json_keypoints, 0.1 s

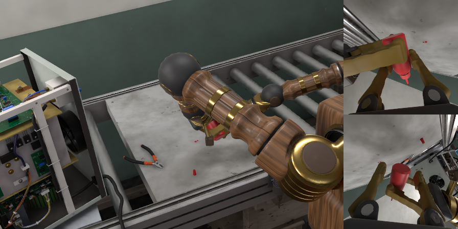R 562 182 90, 32 75 -58, -50 65 57, 68. L 597 192 105, 51 -46 -73, 16 88 -45, 36. Camera -462 639 876, 81 -24 -53, -35 -93 -11
{"right": {"points": [524.1, 91.9, 160.0, 584.1, 152.8, 65.0, 539.9, 210.4, 114.8]}, "left": {"points": [536.0, 246.8, 192.1, 601.2, 216.5, 92.1, 592.4, 167.0, 117.1]}}

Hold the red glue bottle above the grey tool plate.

{"right": {"points": [525.7, 97.1, 156.4, 586.5, 158.3, 62.1, 542.3, 215.8, 111.9]}, "left": {"points": [535.9, 246.7, 192.5, 600.4, 212.1, 94.5, 593.1, 171.0, 115.3]}}
